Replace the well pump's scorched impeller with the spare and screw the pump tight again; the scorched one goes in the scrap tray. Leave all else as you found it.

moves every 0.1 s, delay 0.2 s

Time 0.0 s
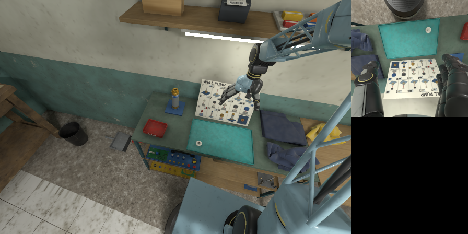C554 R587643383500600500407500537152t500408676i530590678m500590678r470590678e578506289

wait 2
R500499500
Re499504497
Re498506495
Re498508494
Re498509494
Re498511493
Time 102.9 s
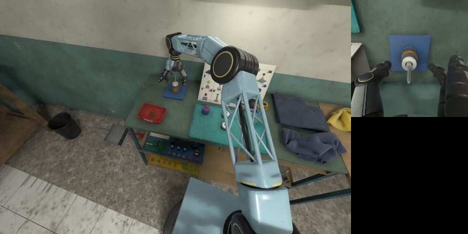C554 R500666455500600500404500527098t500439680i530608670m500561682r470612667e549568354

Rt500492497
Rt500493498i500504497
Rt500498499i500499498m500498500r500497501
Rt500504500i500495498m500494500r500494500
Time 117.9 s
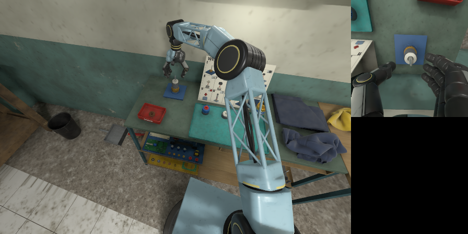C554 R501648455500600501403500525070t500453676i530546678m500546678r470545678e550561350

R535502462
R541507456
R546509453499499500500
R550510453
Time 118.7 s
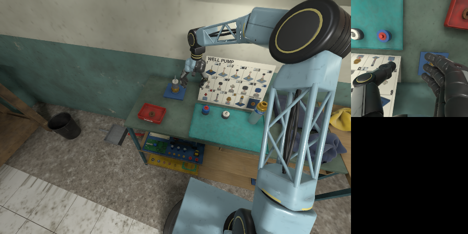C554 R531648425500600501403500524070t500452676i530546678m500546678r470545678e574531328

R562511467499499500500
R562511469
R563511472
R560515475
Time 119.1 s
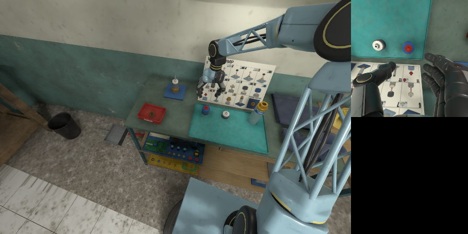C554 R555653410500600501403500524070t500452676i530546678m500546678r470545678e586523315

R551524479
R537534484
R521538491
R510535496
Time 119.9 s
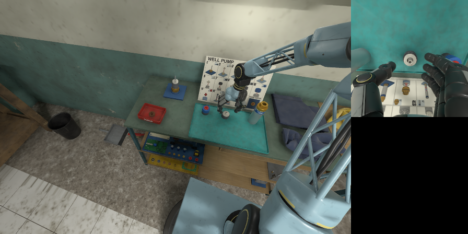C554 R585672397500600500403500523070t500452676i530546678m500546678r470545678e600526313

hold
hold
hold
R500506499t500503500i500498500m500498500r500497500
R500513499t500506500i500494500m500494500r500494500
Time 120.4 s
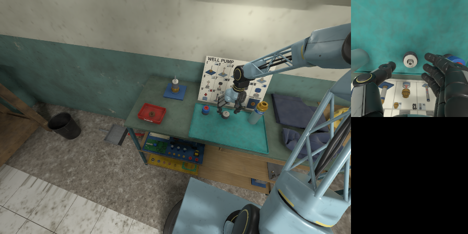C554 R585675397500600500403500523070t500452676i530546678m500546678r470545678e600527314

R499522500t500509500i500491500m500491500r500491500
R499525500t500511500i500489500m500489500r500489500
R500522499t500512500i500488500m500488500r500489500
R501514500t500503500i500498500m500499500r500498500
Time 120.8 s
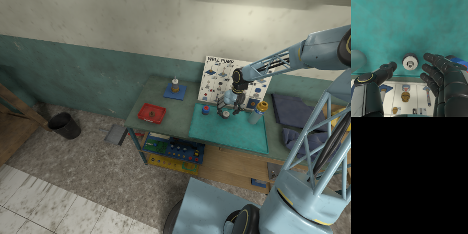C554 R584680397500600500403500523061t500457676i530541678m500541678r470541678e600529316

R500506499t500507498i500497499m500497499r500497499
Rt500509498i500497499m500495499r500497499
Rr500495499
Rt500508498i500496499m500492499r500495499
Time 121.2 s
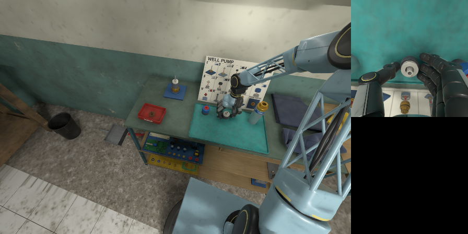C554 R584686397500600500403500523048t500464676i530533678m500536678r470533678e601532320

Rt500508498i500497499m500490498
Rr500497499
Ri500498500r500498500
hold
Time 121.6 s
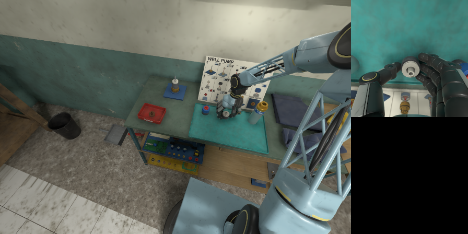C554 R584686397500600500403500523045t500468675i530529677m500536678r470528677e601532320

Rm500489498
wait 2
R500494500
R500485501
R497473502
R492465503
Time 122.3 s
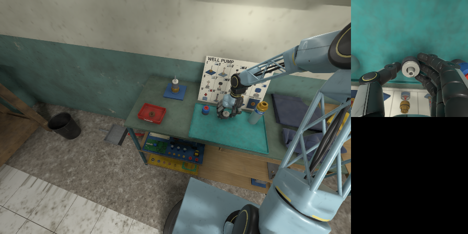C554 R584686397500600500403500523045t500468675i530527677m500536678r470526677e601532319

R481463509
R471466515e487492496
R457472522e482498506
R449477525e478502513
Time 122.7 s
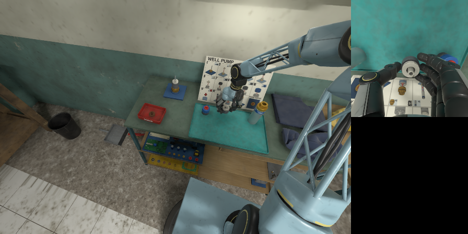C553 R579671399500600501403500523045t500468675i530527677m500536678r470526677e598526314

R444479527e475504516
R444479527e474506517
R445479527e474508518
R445479528e474509518
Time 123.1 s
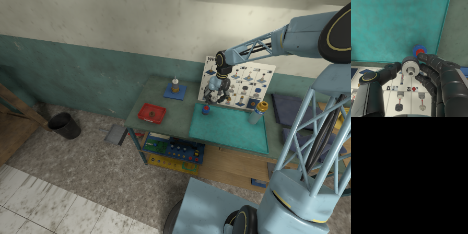C554 R559661409500600500403500523045t500468675i530527677m500536678r470526677e590526318

R445479530e473512520
R446479531e472515521
R448479534e472518523
R451479537e471522525
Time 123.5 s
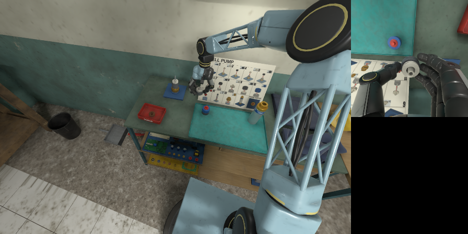C554 R536653421500600500403500523045t500468675i530527677m500536678r470526677e578530325

R453479540e470526527
R456480542
R461481542
R468484541
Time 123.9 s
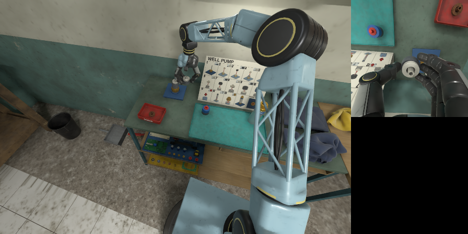C554 R516644436500600499403500523045t500468675i530527677m500536678r470526677e566539336

R475493534
R482503527
R489516517
R494523510
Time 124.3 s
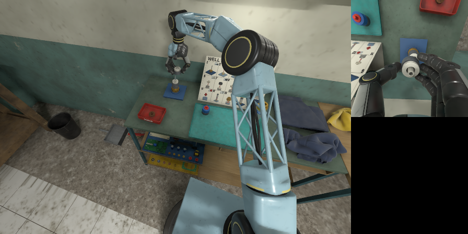C554 R503639451500600499403500523045t500468675i530527677m500536678r470526677e553554346

R499522504
R500514502
R501506500
hold
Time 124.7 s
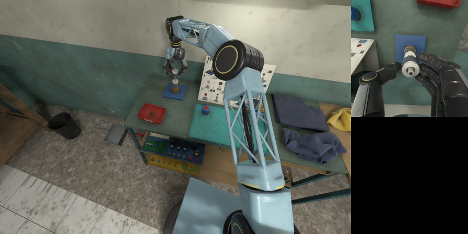C554 R501647455500600499403500523045t500468675i530527677m500536678r470526677e549562351

hold
hold
hold
R500507499500501500500
R500514499
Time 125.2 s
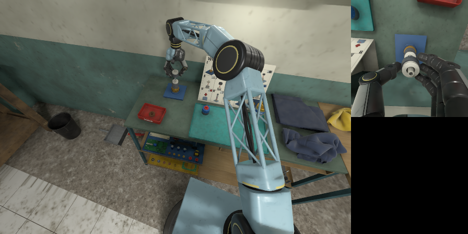C554 R501648455500600500403500523045t500468675i530527677m500536678r470526677e549562351

R500519500500501500500
R500519500
R501520499
R501519500
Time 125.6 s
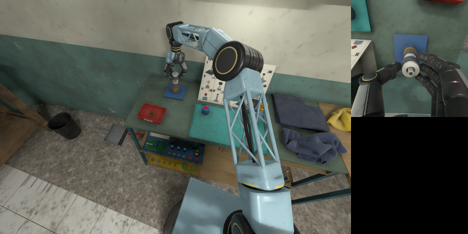C554 R501654455500600500403500525045t500468675i530527677m500536678r470526677e549563351

R500516501
R500511500
R500506499
hold
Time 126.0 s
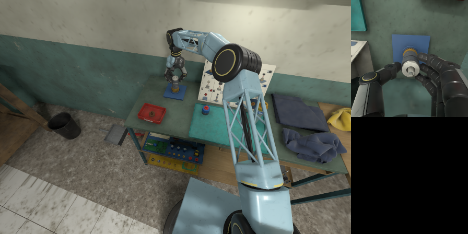C554 R501661455500600500403500525045t500468675i530527677m500536678r470526677e549566353

hold
Rt500505499m500491498
R500501500t500502500m500497500
Rt500499500m500501500
Ri500501500r500501500
